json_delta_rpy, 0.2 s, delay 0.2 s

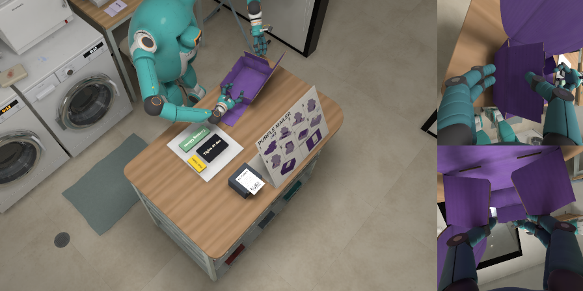R 467 -113 970, 2 98 -21, -99 5 14, 49, tips 0 -33 145, 12 34 147, -12 32 147. L 485 146 1004, 45 -52 -73, -5 -83 56, 50, tips 0 34 145, 12 -32 146, -12 -34 146. Base. Camera 1010 -1207 2575, -26 41 -87, 88 47 -4

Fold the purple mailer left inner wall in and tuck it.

{"right": {"grip": 0.51, "thumb": {"thumb_x": 0.0, "thumb_y": -1.1, "thumb_z": -0.5}, "index": {"index_x": 0.0, "index_y": -1.4, "index_z": 0.0}}, "left": {"position": {"x": 1.4, "y": -0.2, "z": 0.0}, "grip": 0.39}}
